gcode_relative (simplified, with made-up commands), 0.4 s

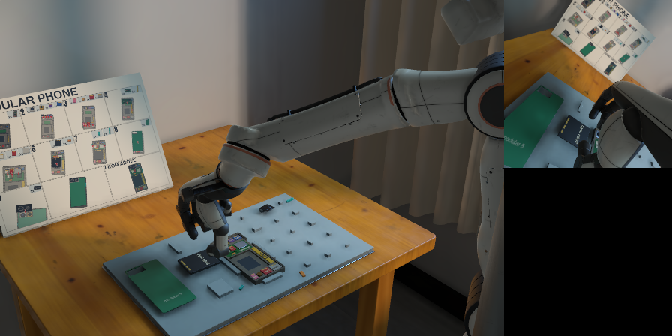R 507 354 805, 0 0 -100, 98 19 0, 30, tips 22 30 157, 23 103 159, 9 61 106, -14 57 93, -30 55 85. Camera -494 671 1511, 82 -35 -45, -39 -92 0

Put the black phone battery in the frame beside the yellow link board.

G91 G1 X-2.0 Y12.1 Z-21.9 A0.0 B0.0 C0.0 S30.2
